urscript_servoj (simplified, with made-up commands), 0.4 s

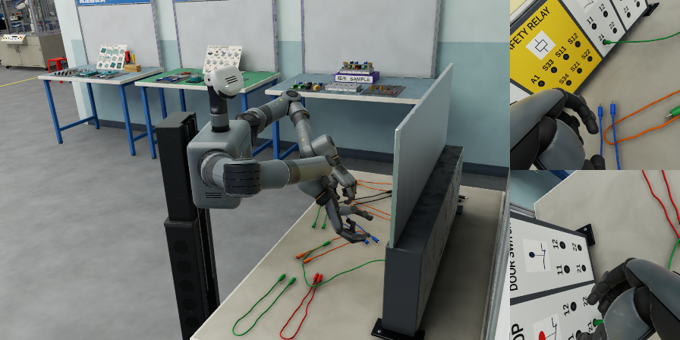R joints 93 85 -92 130 -129 76 53, 543 -236 203, 97 4 -24, -17 -55 -82, 36, tips 17 21 124, 26 73 125, 6 73 125, -13 40 67. L joints 73 82 -88 141 48 -46 56, 468 97 117, -1 2 -100, -80 59 2, 15, tips 18 -25 108, 26 -68 109, 6 -44 75, -13 -40 67. Torso joints 660. Base. Camera 492 -1498 921, -20 90 -39, 98 19 -6
right: servoj([1.6313, 1.4763, -1.6102, 2.2701, -2.2520, 1.3286, 0.9186])
right: rq_move(159)
right: set_thumb([0.017, 0.021, 0.124])
right: set_index([0.026, 0.073, 0.125])
right: set_middle([0.006, 0.073, 0.125])
right: set_ring([-0.013, 0.040, 0.067])
left: servoj([1.2819, 1.4298, -1.5366, 2.4599, 0.8378, -0.8022, 0.9843])
left: rq_move(216)
left: set_thumb([0.018, -0.025, 0.108])
left: set_index([0.026, -0.068, 0.109])
left: set_middle([0.006, -0.044, 0.075])
left: set_ring([-0.013, -0.040, 0.067])
set_torso([0.660])
set_base([0.000, 0.000, 0.0000])

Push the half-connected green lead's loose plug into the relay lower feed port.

right: servoj([1.6305, 1.4772, -1.6108, 2.2711, -2.2538, 1.3274, 0.9194])
right: set_ring([-0.013, 0.040, 0.066])
left: servoj([1.1478, 1.0562, -1.5915, 2.3729, 0.4530, -1.0937, 1.4090])
left: set_middle([0.006, -0.044, 0.074])
left: set_ring([-0.013, -0.040, 0.066])
set_base([0.000, 0.000, -0.0004])
